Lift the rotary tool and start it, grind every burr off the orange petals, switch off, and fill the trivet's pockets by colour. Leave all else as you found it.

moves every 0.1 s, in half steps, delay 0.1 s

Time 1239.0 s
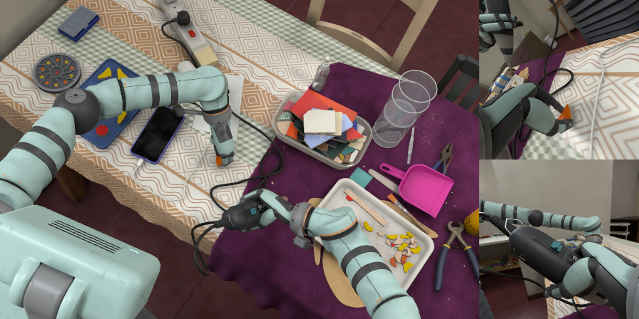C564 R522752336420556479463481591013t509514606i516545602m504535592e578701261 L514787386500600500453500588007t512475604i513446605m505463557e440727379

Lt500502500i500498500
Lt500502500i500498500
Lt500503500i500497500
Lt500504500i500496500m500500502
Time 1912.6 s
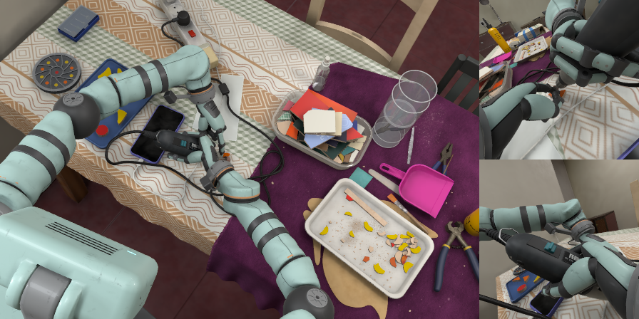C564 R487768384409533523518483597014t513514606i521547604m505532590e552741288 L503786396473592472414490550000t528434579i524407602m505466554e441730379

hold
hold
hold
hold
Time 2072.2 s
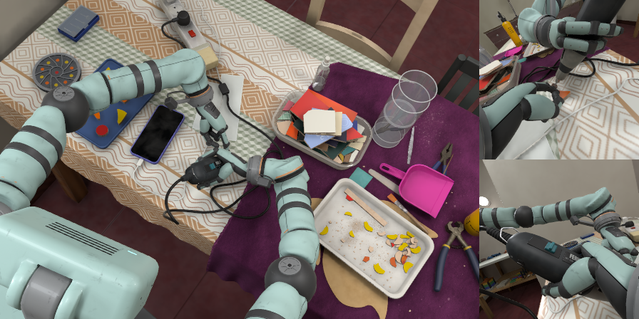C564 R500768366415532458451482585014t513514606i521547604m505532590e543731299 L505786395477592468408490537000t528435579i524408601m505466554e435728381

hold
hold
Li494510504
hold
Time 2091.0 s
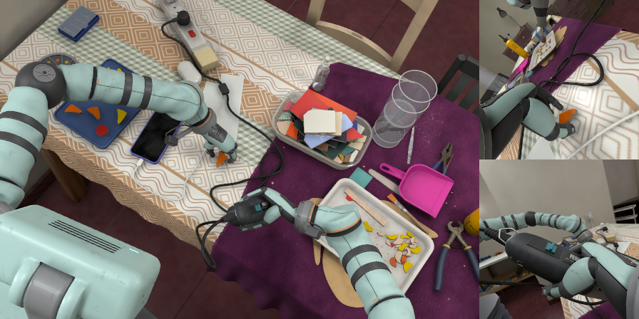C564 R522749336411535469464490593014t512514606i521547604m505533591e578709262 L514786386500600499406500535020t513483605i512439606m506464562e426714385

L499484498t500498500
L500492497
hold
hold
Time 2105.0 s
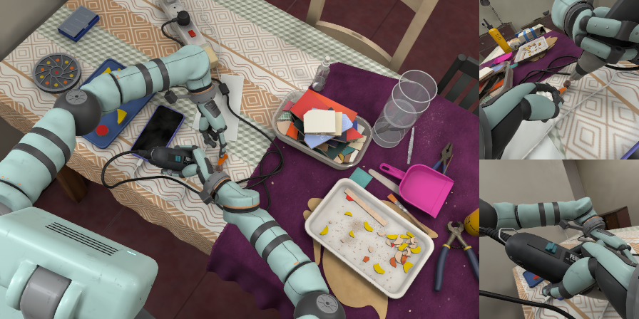C564 R484768375406533514508482598014t512514606i521547604m505533591e556739285 L504786396474592472414491550000t528435579i524408601m504466554e442727379

hold
hold
Li493512504
R502496499499498498500
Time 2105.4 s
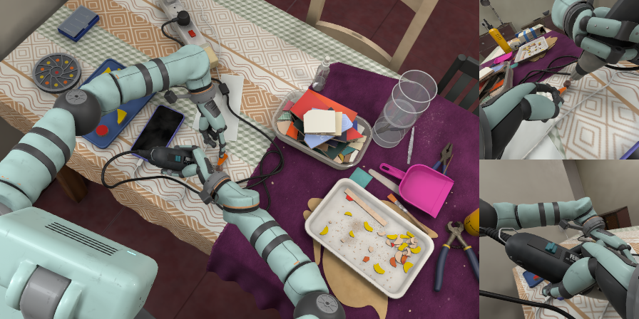C564 R484768375406533514508482598014t512514606i521547604m505533591e556739285 L504786396474592472414491550000t528435579i524408602m504466554e441727379

R503496497499496498500
R503498497502496499500 Li493511503
R503498497502496499500 Li493511503
R502496496500496500500
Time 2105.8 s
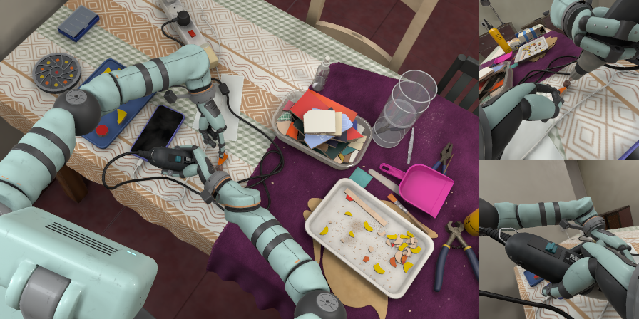C564 R484768374406533512506482598014t512514606i521547604m505533591e556738285 L504786396474592472414491550000t528435579i524408602m504466554e441727379

R503498497499496498500 Li493511503
R502498499499496498500
R502496499500496500500
L495516497
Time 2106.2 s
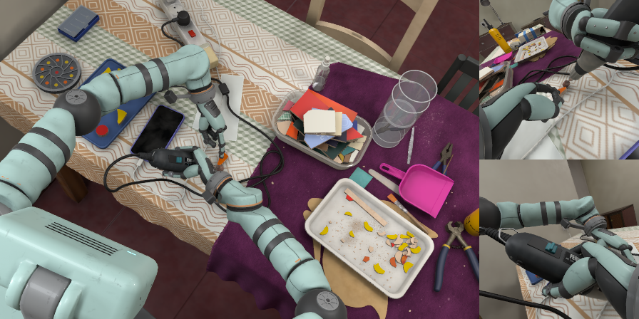C564 R484768374406533509503483598014t512514606i521547604m505533591e557737286 L504786396474592472414491550000t528435579i524407602m504466554e441727379

hold
R500496500
Li493511503
hold
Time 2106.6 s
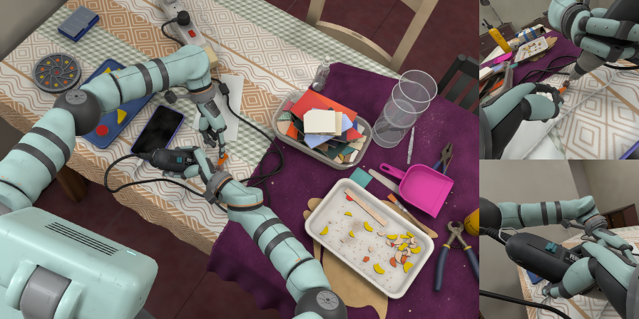C564 R484768374406533509503483598014t512514606i521547604m505533591e557737286 L504786396474592472414491550000t528435579i524407602m504466554e441727379

Li493511502
hold
Li493512503
Li493513503
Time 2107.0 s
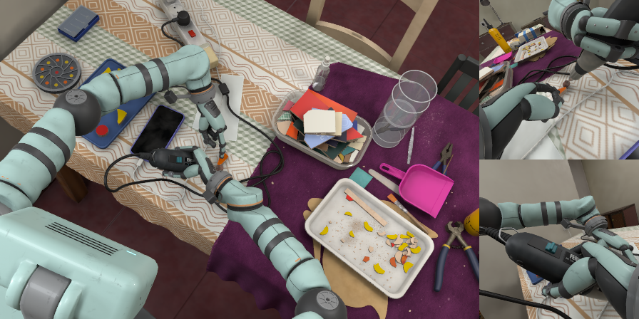C564 R484768374406533509503483598014t512514606i521547604m505533591e557737286 L504786396474592472414491550000t528435579i524407601m504466554e441727379

hold
hold
R501496502
hold
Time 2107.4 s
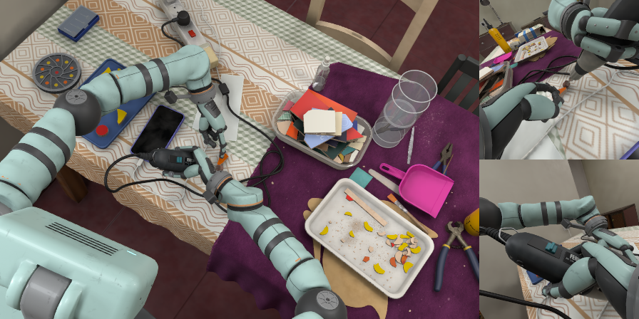C564 R484768374406533509503482598014t512514606i521547604m505533591e556737286 L504786396474592472414491550000t528435579i524408601m504466554e441727379

hold
Li494511504
hold
Li494512504
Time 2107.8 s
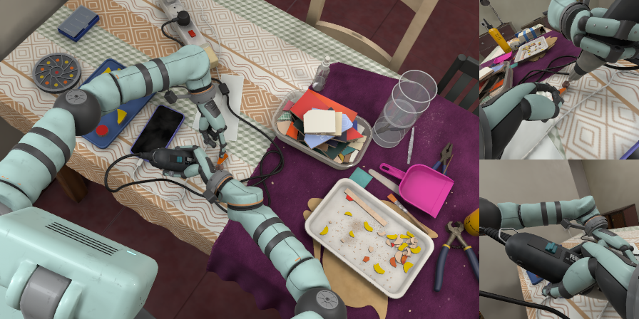C564 R484768374406533509503482598014t512514606i521547604m505533591e556737286 L504786396474592472414491550000t528435579i524408601m504466554e441727379

Li494513504
hold
hold
R503496500
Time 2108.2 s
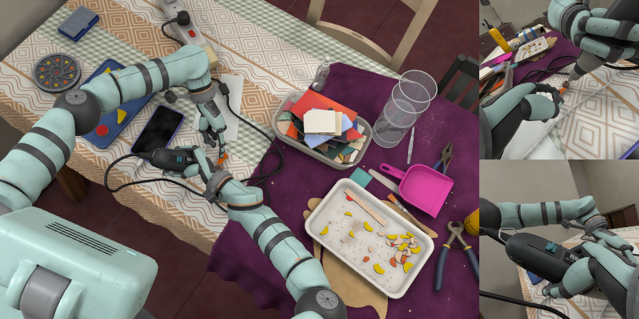C564 R484768374406533509503482598014t512514606i521547604m505533591e556737286 L504786396474592472414491550000t528435579i524408602m504466554e441727379

Li493513503
hold
hold
hold
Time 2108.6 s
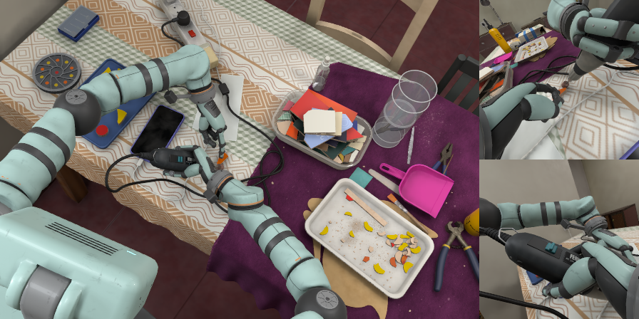C564 R485768374406533509503482598014t512514606i521547604m505533591e556737286 L504786396474592472414491550000t528435579i524408602m504466554e441727379

Li493512503
hold
hold
hold
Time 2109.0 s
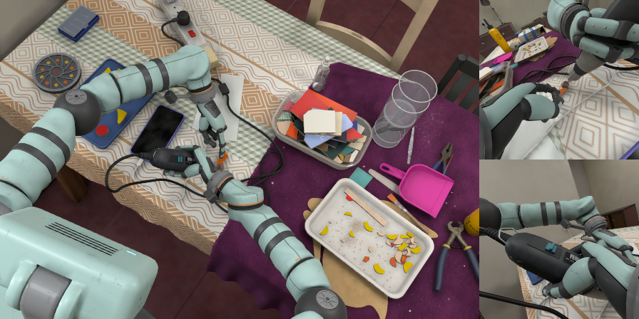C564 R485768374406533509503482598014t512514606i521547604m505533591e556737286 L504786396474592472414491550000t528435579i524408602m504466554e441727379

hold
hold
hold
hold
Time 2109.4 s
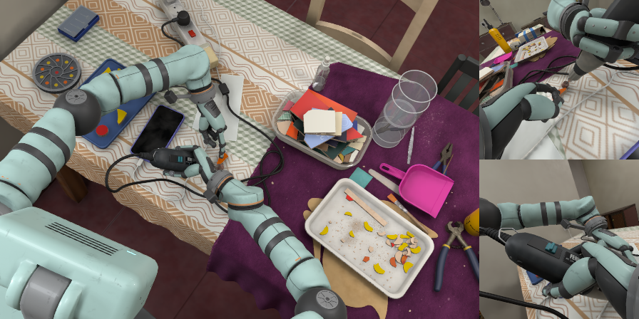C564 R485768374406533509503482598014t512514606i521547604m505533591e556737286 L504786396474592472414491550000t528435579i524408602m504466554e441727379

hold
hold
hold
R501496502
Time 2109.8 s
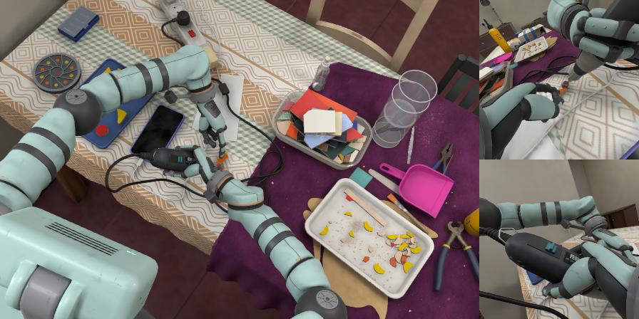C564 R485768374406533509503482598014t512514606i521547604m505533591e556737286 L504786396474592472414491550000t528435579i524408602m504466554e441727379

R500496503499502498500
hold
R501496502500502500500
R500496503
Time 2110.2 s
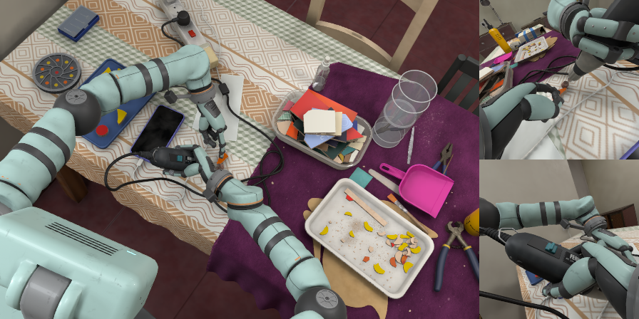C564 R484768374406533509504483598014t512514606i521547604m505533591e556737286 L504786396474592472414491550000t528435579i524408602m504466554e441727379

R500498503500502500500
hold
R500496503502502499500
hold
